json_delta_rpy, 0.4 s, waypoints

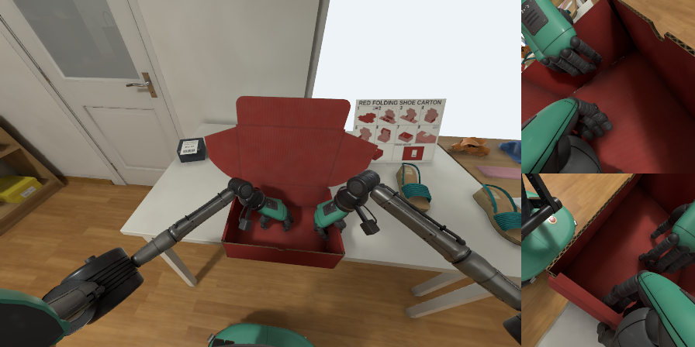R 416 -175 831, 2 -40 -92, -3 92 -40, 10, tips 16 39 120, 25 64 128, 5 64 128, -13 62 124, -27 56 109. L 435 6 797, 2 -1 -100, -12 99 -1, 54, tips 13 -13 124, 21 -82 125, 4 -81 125, -13 -83 121, -28 -85 109. Base. Head 7 39. Camera 109 12 1358, 72 10 -68, 12 -99 -1

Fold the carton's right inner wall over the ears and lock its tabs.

{"right": {"position": {"x": 0.3, "y": -8.0, "z": -19.7}, "rotation": {"roll": -4.2, "pitch": 0.7, "yaw": -1.0}, "grip": 0.00, "thumb": {"thumb_x": 2.1, "thumb_y": 17.5, "thumb_z": -5.8}, "index": {"index_x": -5.1, "index_y": -25.1, "index_z": -9.1}, "middle": {"middle_x": 0.0, "middle_y": -16.7, "middle_z": -6.4}, "ring": {"ring_x": 1.2, "ring_y": -9.3, "ring_z": -3.1}, "little": {"little_x": 0.7, "little_y": -2.9, "little_z": -0.7}}, "left": {"position": {"x": 0.4, "y": 0.4, "z": -14.1}, "rotation": {"roll": -0.8, "pitch": 0.7, "yaw": -0.2}, "grip": 0.52, "thumb": {"thumb_x": 4.2, "thumb_y": -4.2, "thumb_z": 0.4}, "index": {"index_x": -0.2, "index_y": -0.7, "index_z": -0.2}, "middle": {"middle_x": 0.2, "middle_y": -1.4, "middle_z": 0.0}, "little": {"little_x": 0.1, "little_y": 0.0, "little_z": 0.0}}, "base": {"forward": 0.0, "left": 0.2, "turn_left": 0.0}}
